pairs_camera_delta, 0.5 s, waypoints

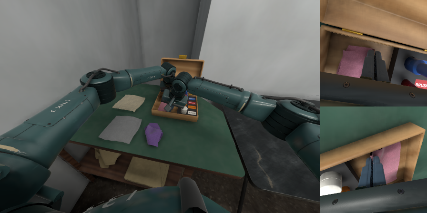R 50 12 578, -16 50 85, -95 -32 1, 2. L 76 -65 675, 19 50 84, 97 4 -24, 2. Base. Head 13 39. Camera 405, 0 -78 -63

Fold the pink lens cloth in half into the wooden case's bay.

R: position x=+7 y=+1 z=-1 grip=+14 | L: position x=+6 y=+0 z=-2 rotation rx=-0.1 ry=-0.1 rz=+0.1 grip=+12 | base forward=+0 left=+0 turn_left=+0.0 | head pan=+0.2 tilt=+0.0
